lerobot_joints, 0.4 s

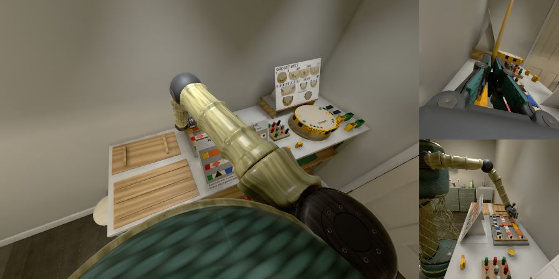R joints 94 -5 -5 66 -81 -94 -29, 829 -425 131, -9 -99 7, -100 9 0, 7. Torso joints 824. Base. Head -27 50. Camera 120 -36 818, 58 -29 -76, -45 -89 0
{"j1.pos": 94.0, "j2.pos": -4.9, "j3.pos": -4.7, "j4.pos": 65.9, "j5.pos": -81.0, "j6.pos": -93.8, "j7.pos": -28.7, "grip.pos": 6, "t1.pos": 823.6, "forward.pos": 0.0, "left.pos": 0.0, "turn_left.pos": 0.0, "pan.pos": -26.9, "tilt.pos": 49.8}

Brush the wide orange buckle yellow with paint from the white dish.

{"j1.pos": 93.4, "j2.pos": -4.8, "j3.pos": -4.8, "j4.pos": 65.4, "j5.pos": -81.1, "j6.pos": -93.5, "j7.pos": -28.7, "grip.pos": 0, "t1.pos": 823.6, "forward.pos": 0.1, "left.pos": 0.0, "turn_left.pos": 0.0, "pan.pos": -26.9, "tilt.pos": 49.8}
